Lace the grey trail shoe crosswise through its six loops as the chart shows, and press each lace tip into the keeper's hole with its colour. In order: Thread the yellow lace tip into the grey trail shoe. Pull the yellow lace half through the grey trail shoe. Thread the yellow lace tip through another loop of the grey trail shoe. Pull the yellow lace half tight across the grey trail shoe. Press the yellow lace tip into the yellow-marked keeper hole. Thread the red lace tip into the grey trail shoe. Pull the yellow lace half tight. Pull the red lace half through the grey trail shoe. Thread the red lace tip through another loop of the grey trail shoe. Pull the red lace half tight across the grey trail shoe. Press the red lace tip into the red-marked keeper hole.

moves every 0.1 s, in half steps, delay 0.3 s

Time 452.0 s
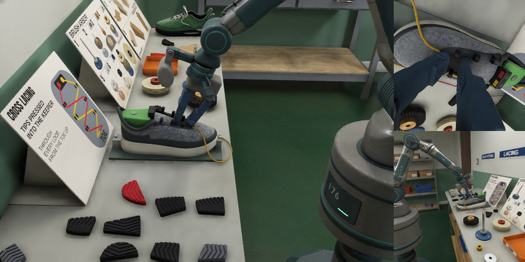C533 R494642479466594500406466496018e593525476

hold
R502498502
hold
hold
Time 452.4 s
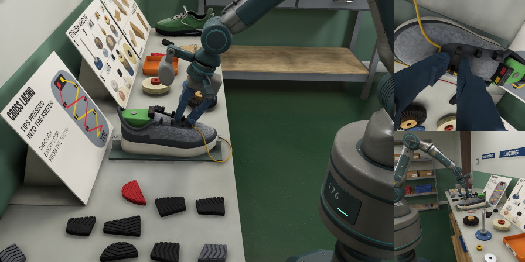C533 R494642480466594500406466496018e593525476

hold
R504498502
R504498504
R504498506
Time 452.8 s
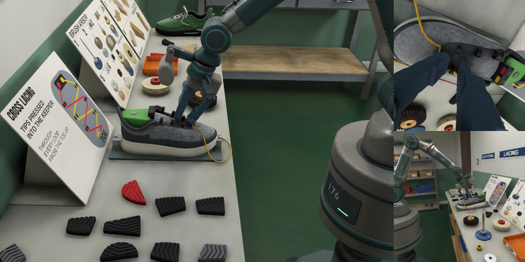C533 R494642481466594500406466496018e593525477

R504500506
hold
hold
hold
